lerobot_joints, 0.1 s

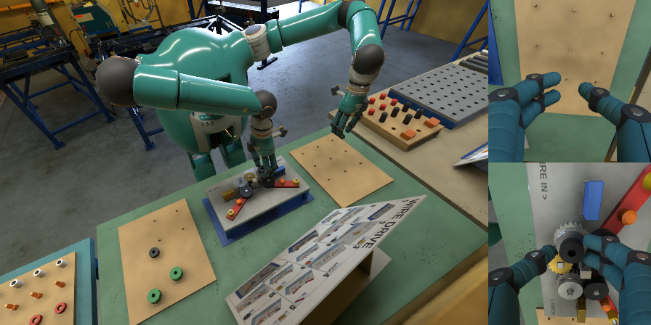R joints 118 29 -101 94 114 -67 76, 400 37 107, -1 -1 -100, 100 7 -1, 30, tips 0 -24 146, 12 23 146, -12 23 146. L joints 97 84 -85 106 -76 83 134, 435 332 152, 0 1 -100, -5 100 1, 19, tips 0 19 145, 12 -18 147, -12 -18 147. Torso joints 484. Base. Camera 809 -193 650, -62 26 -74, 46 89 -7
{"right_j1.pos": 118.2, "right_j2.pos": 29.5, "right_j3.pos": -100.5, "right_j4.pos": 94.1, "right_j5.pos": 113.7, "right_j6.pos": -67.0, "right_j7.pos": 75.8, "right_grip.pos": 24, "right_thumb_x.pos": 0.0, "right_thumb_y.pos": -23.9, "right_thumb_z.pos": 145.5, "right_index_x.pos": 11.5, "right_index_y.pos": 22.9, "right_index_z.pos": 146.3, "right_middle_x.pos": -11.5, "right_middle_y.pos": 22.7, "right_middle_z.pos": 146.5, "left_j1.pos": 96.9, "left_j2.pos": 84.2, "left_j3.pos": -85.0, "left_j4.pos": 105.7, "left_j5.pos": -76.3, "left_j6.pos": 83.4, "left_j7.pos": 133.9, "left_grip.pos": 15, "left_thumb_x.pos": 0.0, "left_thumb_y.pos": 18.7, "left_thumb_z.pos": 145.3, "left_index_x.pos": 11.5, "left_index_y.pos": -17.7, "left_index_z.pos": 146.8, "left_middle_x.pos": -11.5, "left_middle_y.pos": -17.8, "left_middle_z.pos": 147.1, "t1.pos": 484.4, "forward.pos": 0.0, "left.pos": 0.0, "turn_left.pos": 0.0}

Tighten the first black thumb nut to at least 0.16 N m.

{"right_j1.pos": 114.9, "right_j2.pos": 29.5, "right_j3.pos": -97.3, "right_j4.pos": 93.4, "right_j5.pos": 111.0, "right_j6.pos": -69.9, "right_j7.pos": 47.5, "right_grip.pos": 24, "right_thumb_x.pos": 0.0, "right_thumb_y.pos": -24.5, "right_thumb_z.pos": 145.5, "right_index_x.pos": 11.5, "right_index_y.pos": 22.4, "right_index_z.pos": 146.1, "right_middle_x.pos": -11.5, "right_middle_y.pos": 22.9, "right_middle_z.pos": 146.4, "left_j1.pos": 96.5, "left_j2.pos": 83.7, "left_j3.pos": -85.3, "left_j4.pos": 105.3, "left_j5.pos": -76.4, "left_j6.pos": 83.2, "left_j7.pos": 133.7, "left_grip.pos": 15, "left_thumb_x.pos": 0.0, "left_thumb_y.pos": 18.0, "left_thumb_z.pos": 145.3, "left_index_x.pos": 11.5, "left_index_y.pos": -17.0, "left_index_z.pos": 146.8, "left_middle_x.pos": -11.5, "left_middle_y.pos": -17.9, "left_middle_z.pos": 147.0, "t1.pos": 486.1, "forward.pos": 0.0, "left.pos": 0.0, "turn_left.pos": 0.0}
